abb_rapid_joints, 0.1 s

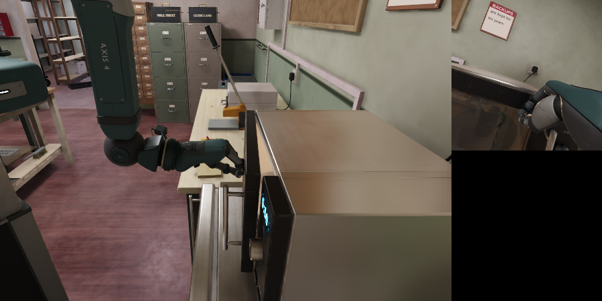R joints -38 65 117 -78 26, 489 376 1095, 34 61 -72, 81 19 55, 0, tips 14 41 123, 21 50 125, 4 49 125. Torso joints 938. Camera 741 -56 1399, -48 75 -46, 84 55 1
MoveAbsJ [-38.4,65.1,116.9,-78.2,26.0], vmax, fine, tool0;
g_MoveTo 0.0;
Set_thumb [14.4,40.8,123.5];
Set_index [21.5,50.5,125.2];
Set_middle [4.0,48.9,125.1];
Set_torso [938.3];

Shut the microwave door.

MoveAbsJ [-37.4,66.3,113.9,-77.8,26.6], vmax, fine, tool0;
g_MoveTo 0.4;
Set_thumb [15.4,42.9,122.4];
Set_index [21.6,48.5,125.1];
Set_middle [4.0,48.7,125.0];
